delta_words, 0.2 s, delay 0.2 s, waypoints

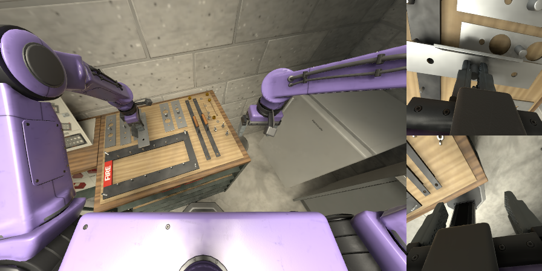R 195 433 287, 0 100 0, 100 0 0, 94. L -319 564 404, 0 100 1, -32 -1 95, 14. Base. Head 0 58. Camera 631, 0 85 53, 100 0 0

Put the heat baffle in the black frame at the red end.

R right 0 tipaway 0 L left 20 up 3 near 61 tipaway 0 close 14 B500500500
